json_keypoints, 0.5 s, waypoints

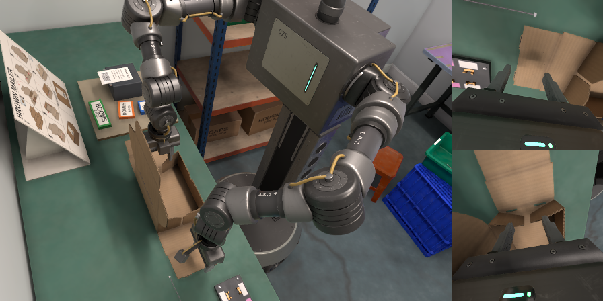R 503 -97 78, 0 0 -100, -98 19 0, 58. L 558 234 42, -1 -6 -100, -19 -98 6, 66. Camera 859 498 973, -48 -44 -76, -79 59 16
{"right": {"points": [502.9, -96.7, 197.9, 540.6, -104.4, 77.8, 464.4, -89.5, 78.0]}, "left": {"points": [558.7, 240.8, 161.5, 549.7, 191.5, 44.3, 565.9, 275.7, 39.2]}}

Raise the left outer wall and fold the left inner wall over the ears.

{"right": {"points": [504.2, -97.6, 182.7, 541.3, -105.0, 62.7, 466.9, -90.4, 62.7]}, "left": {"points": [560.5, 239.8, 143.5, 551.1, 190.6, 26.3, 567.3, 274.8, 21.1]}}
